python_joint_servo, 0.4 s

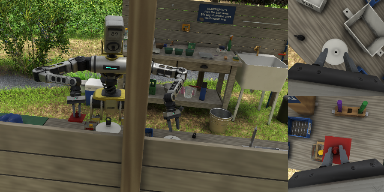R joints 76 60 -79 127 -116 79 56, 432 -196 165, 42 9 -91, 20 -98 0, 20. L joints 76 79 -91 107 -120 65 65, 458 434 98, 37 20 -91, 48 -88 0, 51. Torso joints 420. Base. Camera 1856 70 1012, -89 9 -44, 7 99 8
right.servo_j([1.333, 1.044, -1.375, 2.218, -2.032, 1.382, 0.976])
right.gripper.move(0.020)
left.servo_j([1.326, 1.372, -1.585, 1.862, -2.099, 1.127, 1.139])
left.gripper.move(0.051)
torso.move(0.420)
base.move(0.000, 0.000, 0.000)

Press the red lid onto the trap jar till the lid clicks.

right.servo_j([1.318, 0.797, -1.452, 2.231, -2.161, 1.474, 1.221])
right.gripper.move(0.007)
left.servo_j([1.328, 1.373, -1.584, 1.864, -2.098, 1.129, 1.138])
torso.move(0.419)
